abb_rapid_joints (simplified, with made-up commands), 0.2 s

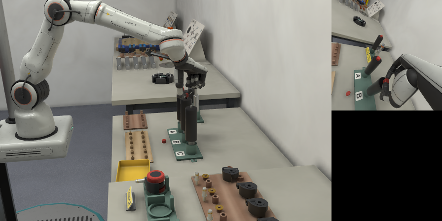R joints 17 23 89 -119 -68 114, 685 -42 210, 2 2 -100, 66 75 3, 6, tips 25 47 155, 26 83 156, 9 64 89, -15 61 79, -31 59 72. Torso joints 397. Base. Camera 425 -1483 701, 11 93 -35, 99 -13 -3
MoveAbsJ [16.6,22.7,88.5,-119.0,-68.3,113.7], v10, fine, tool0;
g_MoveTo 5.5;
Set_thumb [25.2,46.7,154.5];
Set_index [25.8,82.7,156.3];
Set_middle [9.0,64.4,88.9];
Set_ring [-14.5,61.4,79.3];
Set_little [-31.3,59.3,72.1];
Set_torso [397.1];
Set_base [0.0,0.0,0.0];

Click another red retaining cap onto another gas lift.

MoveAbsJ [16.6,22.8,88.7,-119.0,-68.1,113.4], v20, fine, tool0;
g_MoveTo 0.0;
Set_thumb [26.0,53.0,152.3];
Set_index [26.9,76.1,153.4];
Set_middle [9.1,63.7,89.7];
Set_ring [-14.9,61.9,78.9];
Set_little [-30.6,59.3,72.1];
